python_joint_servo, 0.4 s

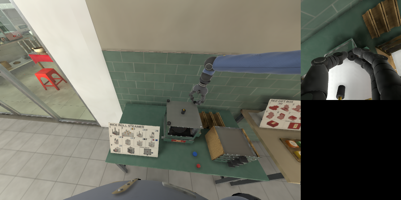R joints 102 43 -120 95 -67 7 -95, 802 -340 318, 0 0 -100, -56 -83 0, 15, tips 0 -20 175, 15 15 176, -15 21 177. Torso joints 899. Base. Camera 139 0 976, 70 7 -72, 10 -100 0
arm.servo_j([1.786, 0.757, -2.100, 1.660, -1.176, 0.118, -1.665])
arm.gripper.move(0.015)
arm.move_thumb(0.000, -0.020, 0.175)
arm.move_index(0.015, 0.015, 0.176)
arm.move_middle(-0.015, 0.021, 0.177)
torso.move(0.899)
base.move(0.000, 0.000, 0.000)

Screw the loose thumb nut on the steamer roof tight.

arm.servo_j([1.735, 0.785, -2.008, 1.659, -1.238, 0.083, -0.868])
arm.gripper.move(0.000)
arm.move_thumb(0.000, -0.002, 0.167)
arm.move_index(0.015, 0.011, 0.175)
arm.move_middle(-0.015, 0.001, 0.169)
torso.move(0.895)
